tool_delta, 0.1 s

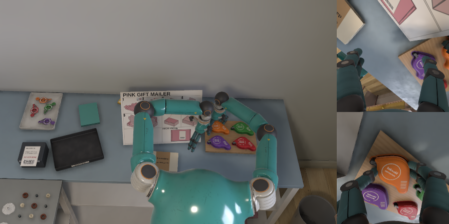R 317 1623 1179, 2 100 1, 80 -2 61, 65, tips 0 -40 145, 12 39 146, -12 44 147. L 214 1566 1037, -3 99 -14, 67 12 73, 126, tips 0 75 145, 12 -74 147, -12 -74 147. Base. Camera 1652, 2 79 62, 100 -3 0

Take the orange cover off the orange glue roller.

R494496502500499496485t500526494i500479496m500480497 L500500500 B500500500
